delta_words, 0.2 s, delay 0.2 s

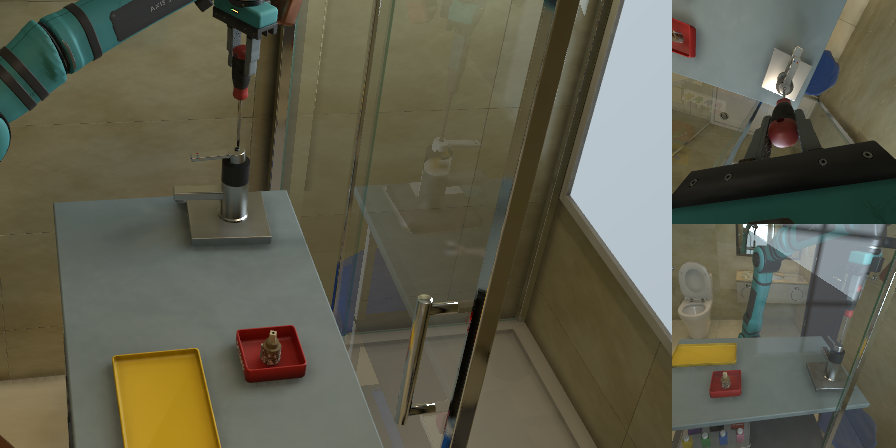R -67 910 1726, 0 100 0, -74 1 67, 31. Base. Camera 2104, 6 58 81, 99 -11 0

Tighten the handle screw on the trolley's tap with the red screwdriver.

R right 2 near 1 ccw 58 close 9 B500500500
